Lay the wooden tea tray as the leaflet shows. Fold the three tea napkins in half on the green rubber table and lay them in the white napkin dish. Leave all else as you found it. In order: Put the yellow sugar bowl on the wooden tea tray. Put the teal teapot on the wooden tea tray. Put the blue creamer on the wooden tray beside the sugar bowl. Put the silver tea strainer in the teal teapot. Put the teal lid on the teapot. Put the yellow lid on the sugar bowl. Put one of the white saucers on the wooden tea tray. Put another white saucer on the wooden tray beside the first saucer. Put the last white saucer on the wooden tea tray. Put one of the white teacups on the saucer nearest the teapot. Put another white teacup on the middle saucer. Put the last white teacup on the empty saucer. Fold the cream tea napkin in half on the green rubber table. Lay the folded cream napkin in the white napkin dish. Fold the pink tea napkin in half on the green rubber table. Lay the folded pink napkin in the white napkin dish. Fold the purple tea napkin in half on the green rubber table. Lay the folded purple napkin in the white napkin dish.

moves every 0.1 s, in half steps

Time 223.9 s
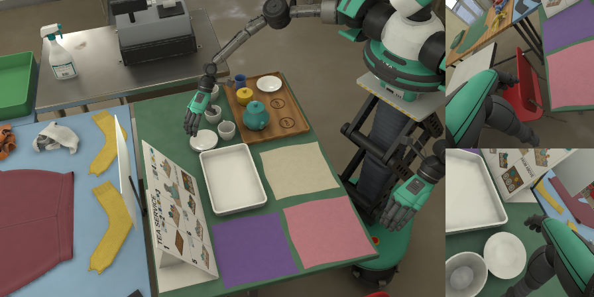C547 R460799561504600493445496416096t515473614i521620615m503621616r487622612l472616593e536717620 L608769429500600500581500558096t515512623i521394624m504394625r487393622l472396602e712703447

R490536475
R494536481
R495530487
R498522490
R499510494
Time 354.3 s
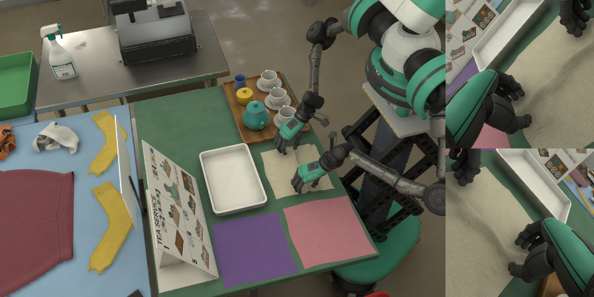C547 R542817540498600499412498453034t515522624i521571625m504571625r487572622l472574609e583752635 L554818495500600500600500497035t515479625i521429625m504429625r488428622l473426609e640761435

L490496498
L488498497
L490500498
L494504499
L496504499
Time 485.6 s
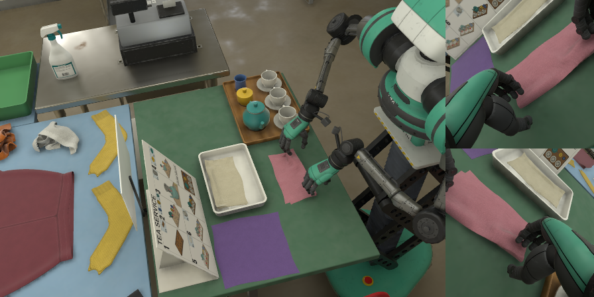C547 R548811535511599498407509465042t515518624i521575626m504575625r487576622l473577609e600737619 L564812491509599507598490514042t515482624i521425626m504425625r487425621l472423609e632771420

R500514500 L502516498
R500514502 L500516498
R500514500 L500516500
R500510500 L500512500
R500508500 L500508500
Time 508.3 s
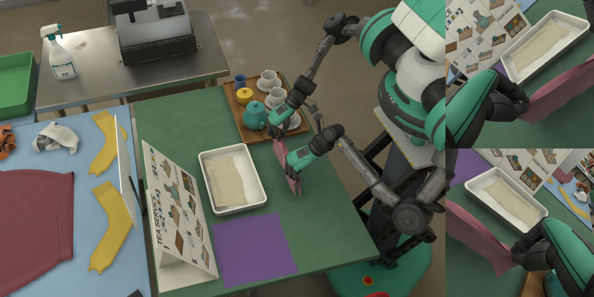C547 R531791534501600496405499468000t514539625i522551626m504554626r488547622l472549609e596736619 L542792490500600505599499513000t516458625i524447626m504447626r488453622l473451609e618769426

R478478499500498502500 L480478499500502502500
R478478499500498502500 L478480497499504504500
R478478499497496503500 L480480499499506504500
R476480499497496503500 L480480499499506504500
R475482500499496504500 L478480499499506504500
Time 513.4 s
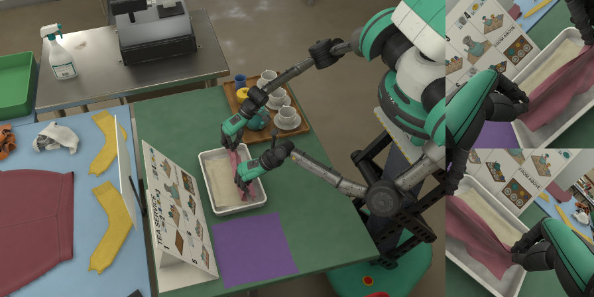C547 R487800531491599492411488457000t514539625i522551626m504554626r488547622l472549609e580749599 L499801487489599503599511500000t516458625i524447626m504447626r488453622l473451609e598760435

R481520496501496504500 L481518494499502506500
R479516495501498504500 L479518493
R479514495 L479516493500502502500
R479516495 L479514495
R477516495 L477514495
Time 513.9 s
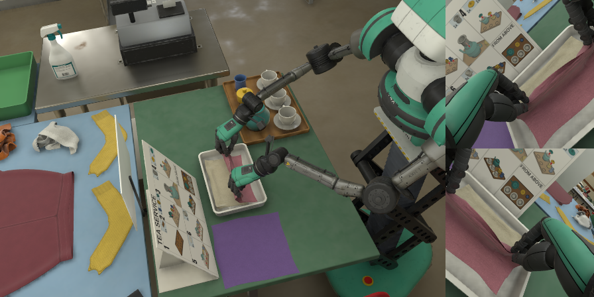C547 R481805529489599493412487455000t514539625i522551626m504554626r488547622l472549609e577751593 L493806486486599502599514499000t516458625i524447626m504447626r488453622l473451609e596759438

R477514495 L477514493
R477512495 L477512493
R477512495 L475512494
R475512494500498502500 L475512494
R474512496 L475510494
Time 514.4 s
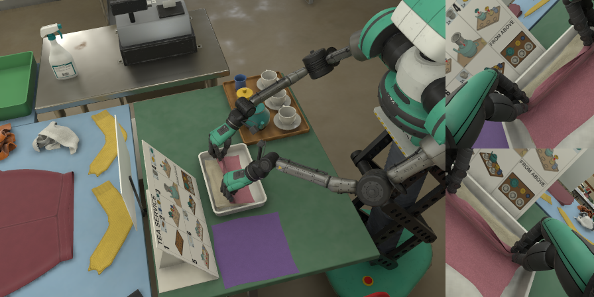C547 R474809528489599492412486455000t514539625i522551626m504554626r488547622l472549609e573752587 L486810484486599502599514499000t516458625i524447626m504447626r488453622l473451609e592755442

R477508495 L477510493
R481508496 L481506496e484482509
R486504497 L487504495e485484503
R494502499 L493502496e492490500
hold
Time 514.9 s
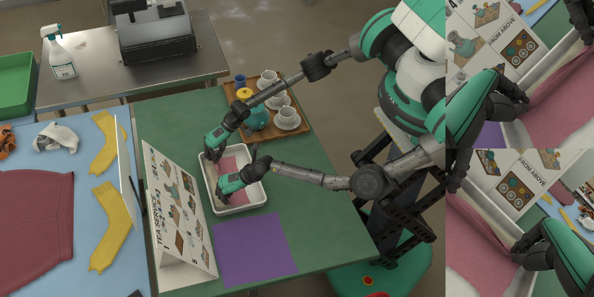C547 R470810527489599492412486455000t514539625i522551626m504554626r488547622l472549609e570752582 L482811483486599502599514499000t516458625i524447626m504447626r488453622l473451609e588751444

hold
R500498502
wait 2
R504490501 L506490501
R510482502 L510480502
R516472504 L516472504
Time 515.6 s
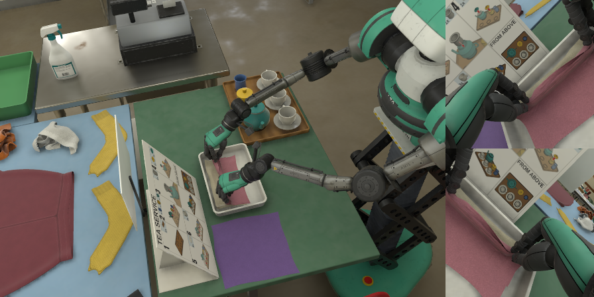C547 R471808527488599492412486455000t514539625i522551626m504554626r488547622l472549609e570751584 L483809483486599502599514499000t516458625i524447626m504447626r488453622l473451609e589752443

R519464504 L521466505
R521462505e507488530 L523462505
R521462505e507486530 L522462503
R523462505 L523464505
R525464506 L525464506
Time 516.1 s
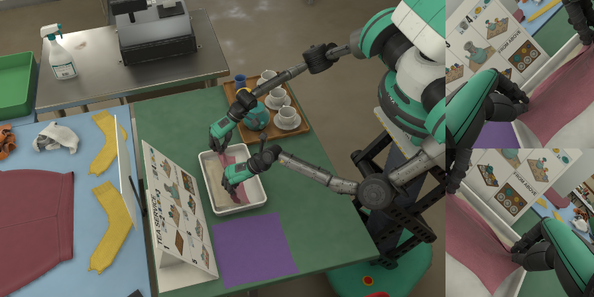C547 R477798528488599492412486455000t514539625i522551626m504554626r488547622l472549609e573749592 L489800485486599502599514499000t516458625i524447626m504447626r488453622l473451609e592755437

R525464506 L525464506
R523464505 L525464506
R523464505 L525464506
R526464504 L526464504
R528466504 L527466506
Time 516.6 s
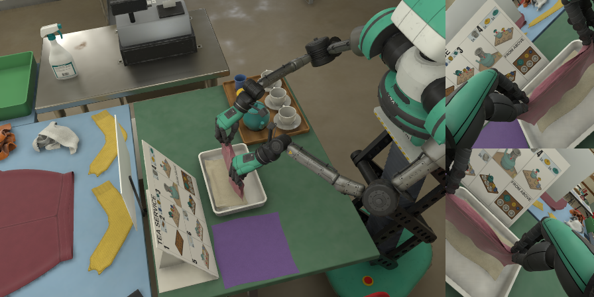C547 R483789530488599492412486455000t514539625i522551626m504554626r488547622l472549609e576746599 L496790486486599502599514499000t516458625i524447626m504447626r488453622l473451609e595756433

R529470507500500498500 L529470507
R534472506 L534474506
R536476506 L536476506e508502483
R536478506 L537478507
R538482505 L538482505
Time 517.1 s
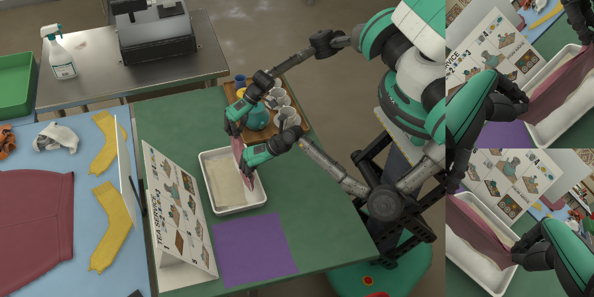C547 R493781531488599492412486455000t514539625i522551626m504554626r488547622l472549609e580743606 L505783488486599502599514499000t516458625i524447626m504447626r488453622l473451609e597757429

R540486505 L540488505
R540490505 L540490503
R542496504 L542494504
R545500502 L542500504
R545500502 L543502502
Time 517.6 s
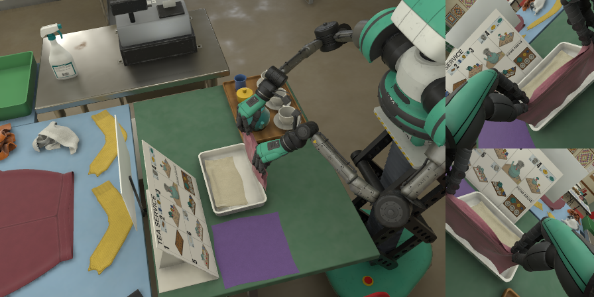C547 R504780532488599492412486455000t514539625i522551626m504554626r488547622l472549609e586739612 L516781489486599502599514499000t516458625i524447626m504447626r488453622l473451609e603760426

R543500502 L545502502
R543502502 L545504502
R545502502 L543502502
R545504502 L545504502e520506486
R543504502500500498500 L544504504e518506486
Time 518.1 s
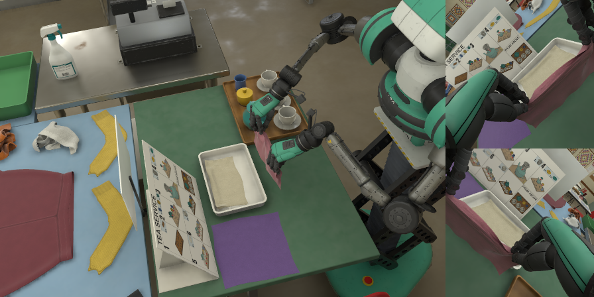C547 R516780533488599492412486455000t514539625i522551626m504554626r488547622l472549609e592734618 L528781490486599502599514499000t516458625i524447626m504447626r488453622l473451609e609763423

R542506504501502494500 L542506504499498494500
R540508503503502488500 L540510503501498488500
R540510505506502485500 L538510505502500484500
R540512505506502483500 L538512505500500484500
R540512503506502483500 L537512507500498484500
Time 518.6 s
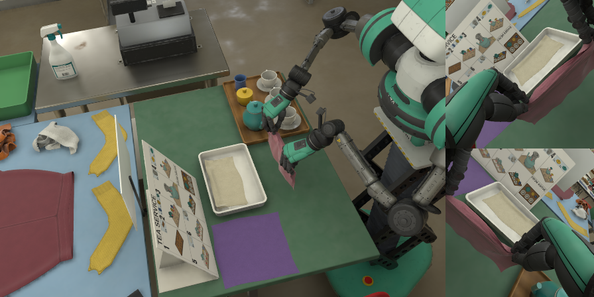C547 R528783534498600496410496456000t514539625i522551626m504554626r488547622l472549609e594730620 L540784491496600502600504500000t516458625i524447626m504447626r488453622l473451609e612765422

R540512505506502483500 L540514505500498482500
R540512505506502483500 L540514505502500482500
R538514503506504485500 L538512505502500484500
R538514505506504485500 L538514505500498484500
R538514505506502483500 L538516505500498482500
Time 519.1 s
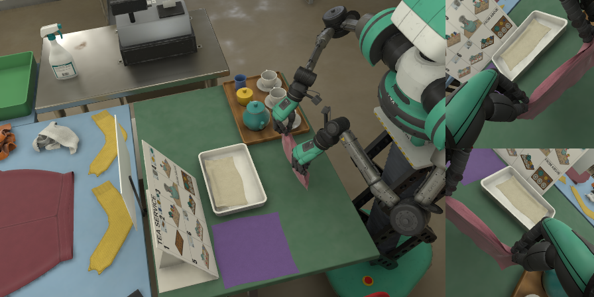C547 R539787535513599501409512459000t514540625i522551626m504554626r488547622l472549609e594730621 L551788492512599503599488501000t516458625i524447626m504447626r488453622l473451609e615768424

R534518504506502485500 L534520506500500484500
R530522505505502489500 L530522505500500490500
R524520503 L524520503499500494500
R518516502 L516516504
R508508502 L508508502
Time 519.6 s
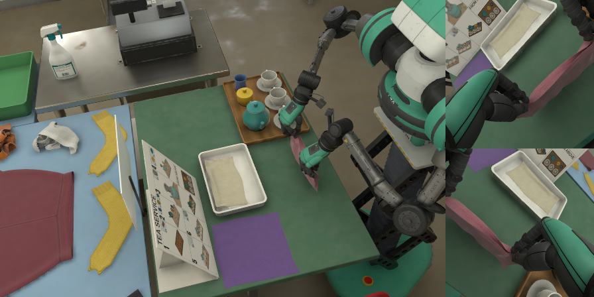C547 R547792536521598503410521461000t514540625i522551626m504554626r488547622l472549609e596730621 L559793494521598503598479501000t516458625i524447626m504447626r488453622l473451609e618769425

hold
hold
hold
R500500500
R498504500 L498504498
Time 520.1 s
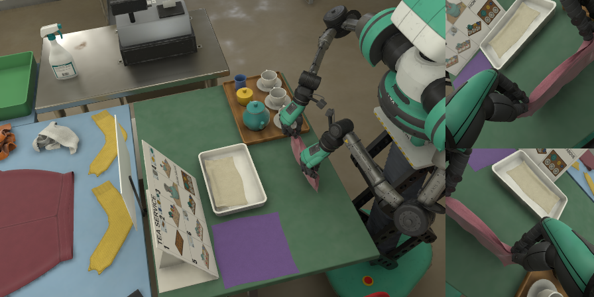C547 R547792536521598503410521461000t514540625i522551626m504554626r488547622l472549609e596730621 L559793494521598503598479501000t516458625i524447626m504447626r488453622l473451609e618769425

R494510499e495502497 L495510497
R490516498e495508495 L489518495
R486522499 L485522494
R486524497 L485522494
R484522498 L485520494
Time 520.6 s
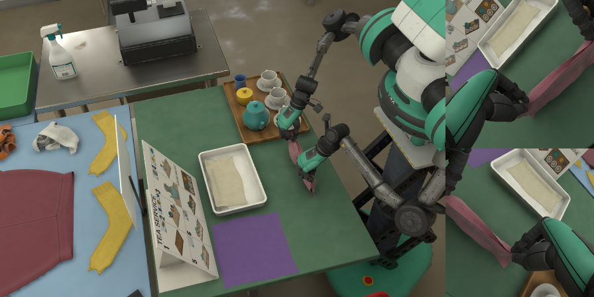C547 R544797536521598504410521461000t514540625i522551626m504554626r488547622l472549609e595733619 L556798493521598503598479501000t516458625i524447626m504447626r488453622l473451609e619769424

R482520496 L483520494e495496493
R482518496 L483520494
R482520496 L483520494
R482520496 L482518496
R482518498 L481518496
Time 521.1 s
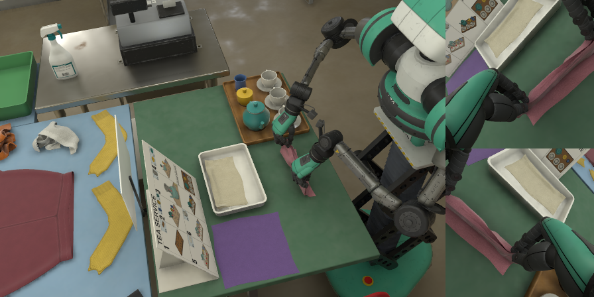C547 R539803535521598503410521461000t514540625i522551626m504554626r488547622l472549609e594739616 L552804491521598503598479501000t516458625i524447626m504447626r488453622l473451609e618769424

R480518497 L481518496
R481518496497502505500 L481518494501498506500
R481518496495502511500 L481518494501496513500
R482516498494502515500 L483516494503494515500
R484516498493504515500 L483516494502494517500
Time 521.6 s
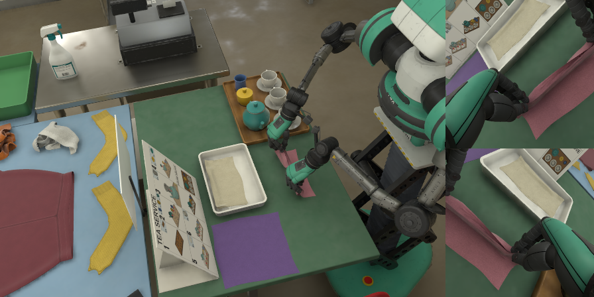C547 R534808534515599500409514462000t514540625i522551626m504554626r488547622l472549609e594742614 L546809490514599505599486504000t516458625i524447626m504447626r488453622l473451609e619769424

R482516498493504515500 L483516494502494519500
R481516496493504515500 L483516494502494517500
R481516496492504517500 L481516494502494517500
R481516496493502515500 L481516496500496516500
R481514496496500509500 L479514495502498511500
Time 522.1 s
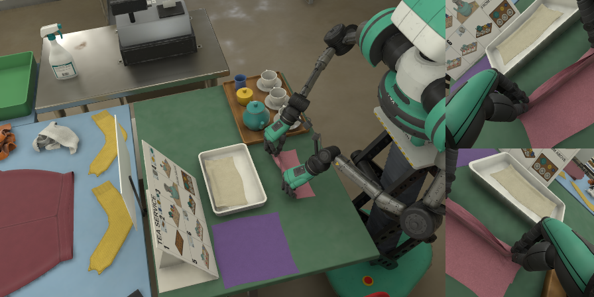C547 R528812532501600493407498464000t514540625i522551626m504554626r488547622l472549609e597745614 L540814489498600506600502509000t516458625i524447626m504447626r488453622l473451609e623770423

R479512495 L479514495501498504500
R482510496 L481510496
R486508497 L486506497
hold
L498500500
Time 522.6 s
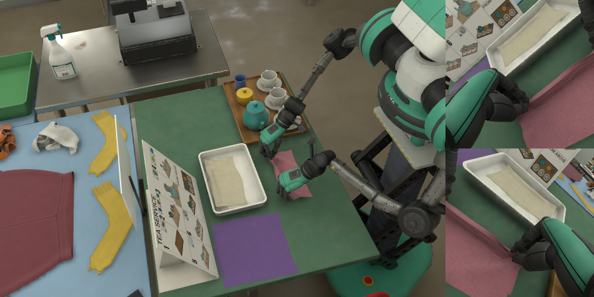C547 R523815531500600492407497464000t514540625i522551626m504554626r488547622l472549609e596748611 L536816488496600507599503510000t516458625i524447626m504447626r488453622l473451609e622770424

hold
hold
Rt503521492i498488495 Li496514495
Rt502511496i498496499m500500499r499507501l498506501 Lt500491496i497506498m500499499r499493501l498493501
Rt502493499i499512501m500512500r499516501l498517502 Lt499509499i498490500m500487500r499483501l497483502
Rt501480499i500519500m500518500r499525500l500524501 Lt500521499i500480500m500479500r499471502l499477501
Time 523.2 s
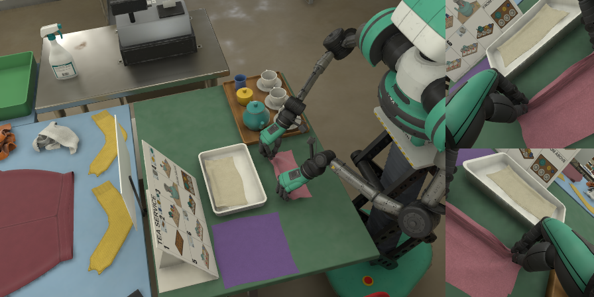C547 R524815531500600492407497464000t513539625i522551626m504555626r487550622l471552610e596748611 L536816488496600507599503510000t515460625i522448626m504447625r487450622l472448610e622770424

Rt502477500i499524499m500516500r500519500 Lt501523500i499478500m500482500r500480500l501479499
Rm500513500r501510499l502511499 Lt500518500i499483499m500488500r501491498
Rt500493500m500506500r501507499l502507499 Lt500507500r501496498l501493499
Ri500502500l501505499 Li500498499
Lm500499500
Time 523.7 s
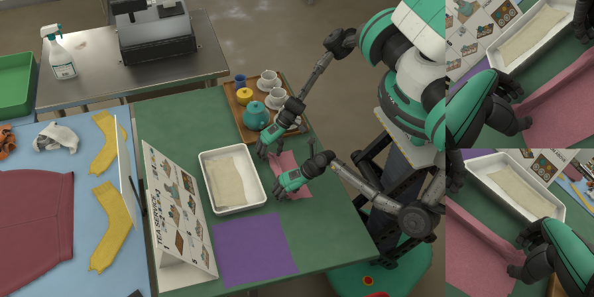C547 R524815531500600492407497464043t515518624i521576625m504575626r487575622l473577610e596748611 L536816488496600507599503510042t515482624i521424626m504425625r487425622l472423610e622770424

R500500500
hold
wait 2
R498498500 L498500500
R496498499
R496500499 L496498499
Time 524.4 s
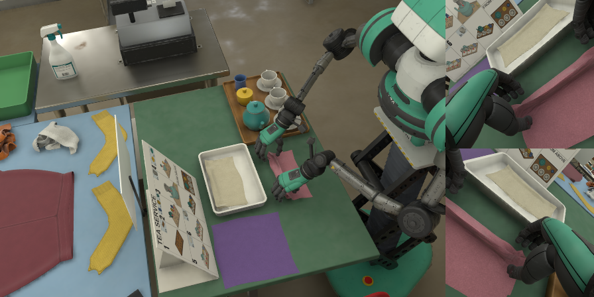C547 R523815531500600492407497464043t515518624i521575625m504575626r487576621l472578609e596748611 L536816488496600507599503510042t515482624i521425625m504425625r487424622l472423610e621770424

R497500497 L494498499
R497500497
R496500499 L496500499
R496500499 L496500499
R497498497 L496500501
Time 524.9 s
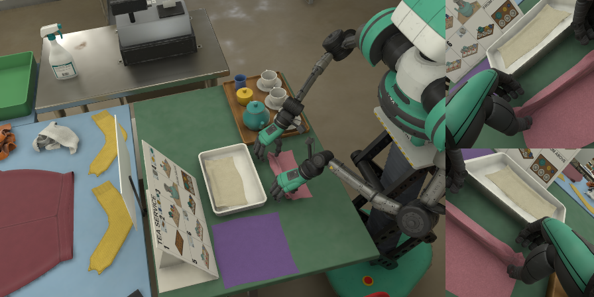C547 R522815531500600492407497464043t515518624i521575625m504575626r487576621l472578609e595749610 L534816487496600507599504510042t515482624i521425625m504425625r487424622l472423610e621770424

R497498497 L496500501
R496500499 L496500499
R496500499
hold
hold
hold
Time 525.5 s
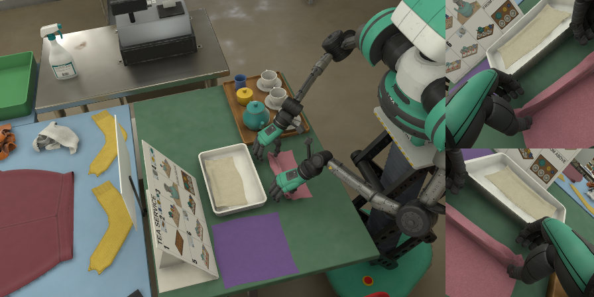C547 R521815530500600492407497464043t515518624i521575625m504575626r487576621l472578609e595749610 L533816487496600507599503510042t515482624i521425625m504425625r487424622l472423610e620770424

R502496500 L500496500
R502492500 L500492500
R500488500 L500486500
R500484500 L500484500
R500482500 L500484500
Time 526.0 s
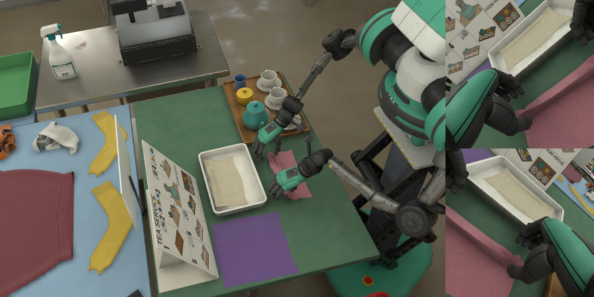C547 R521812530500600492407497464043t515518624i521575625m504575626r487576621l472578609e595748610 L533813487496600507599503510042t515482624i521425625m504425625r487424622l472423610e620770424

R500482500 L500484500
R500486500 L500486500
R500490500 L500488500
Le493494494
R500498500
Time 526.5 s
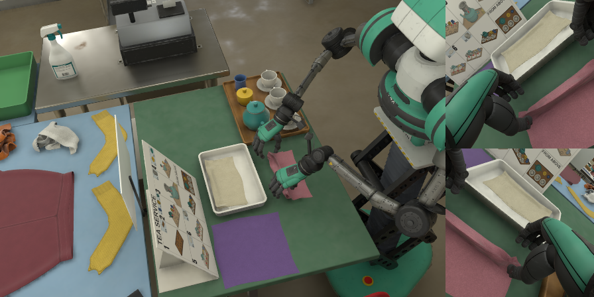C547 R521809530499600492407497464043t515518624i521575625m504575626r487576621l472578609e594747611 L533810487496600507599504510042t515482624i521425625m504425625r487424622l472423610e619769423

hold
hold
hold
R504498501500502498500 L504498501500500498500
R506496501501502496500 L508496500501500496500
R510494500503500495500 L512494501499500494500
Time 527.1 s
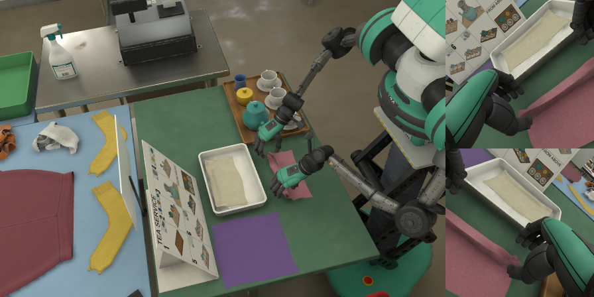C547 R522809531501600493406499465043t515518624i521575625m504575626r487576621l472578609e594747611 L535810487498600507600501510042t515482624i521425625m504425625r487424622l472423610e619769423

R514494501504500493500 L514494501500500492500
R516494502504502491500 L514494501500498490500
R516492502504502491500 L516494502500498490500
R516492502504502491500 L516492502498500489500
R516494502504502493500 L516494502498500489500
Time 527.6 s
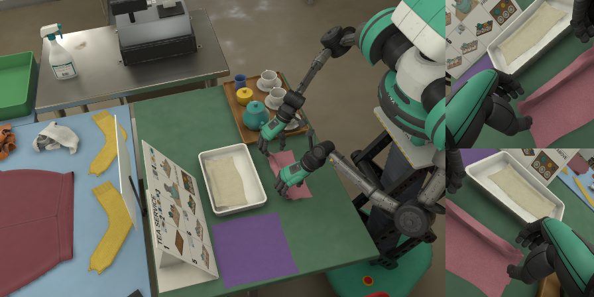C547 R527807531509600497406508466043t515518624i521575625m504575626r487576621l472578609e593746611 L539808488507600507599492510042t515482624i521425625m504425625r487424622l472423610e618769424

R516494502504500493500 L514494501500498490500
R516496502504500491500 L514496501500498492500
R514498503 L516498502499500494500
R516502504503502497500 L518500504
R518504504 L518504504500500498500
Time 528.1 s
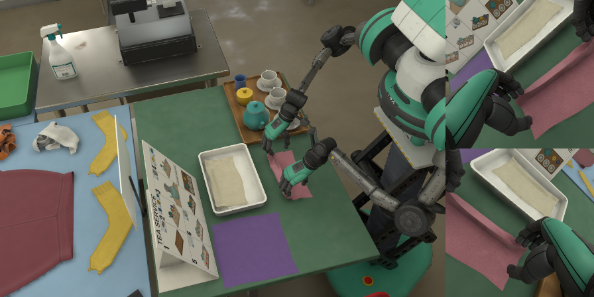C547 R531807532514599499406513468043t515518624i521575625m504575626r487576621l472578609e593745612 L544808489513599507598487511042t515482624i521425625m504425625r487424622l472423610e618769424

R518504502 L516506504
R516506504 L516506504
R514508503 L516506504
R512510503 L512510503
R510510502 L510512502
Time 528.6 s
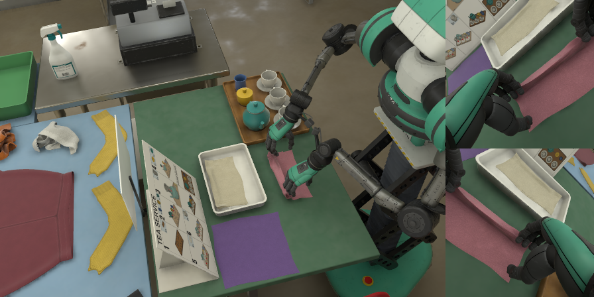C547 R535809533514599499406514468043t515518624i521575625m504575626r487576621l472578609e595744613 L547810489513599507598486511042t515482624i521425625m504425625r487424622l472423610e621770424

R506514501 L506514501
R502516500 L502514500
R496514499 L496514499
R492510498 L492510498
R489506495 L488506497
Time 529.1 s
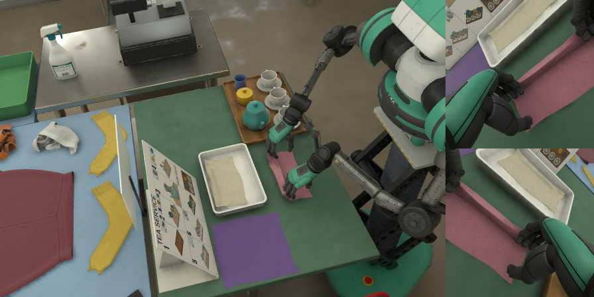C547 R535813533515599500406514468043t515518624i521575625m504575626r487576621l472578609e596746613 L547814489513599507598486511042t515482624i521425625m504425625r487424622l472423610e622770424

R487504495 L484504496
R484502496 L482502496
R482502496 L482502496
R482504496 L482504496
R482506496 L484506496
